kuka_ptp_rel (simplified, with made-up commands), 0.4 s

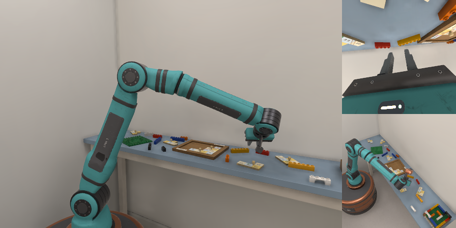R joints 73 18 95 54 77 -109, 444 -665 83, 75 24 -62, -31 95 0, 30. Camera -596 -708 373, 90 41 -15, 42 -91 0

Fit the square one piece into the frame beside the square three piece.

PTP_REL {A1 1.63, A2 7.61, A3 -11.40, A4 -0.29, A5 0.47, A6 4.41}
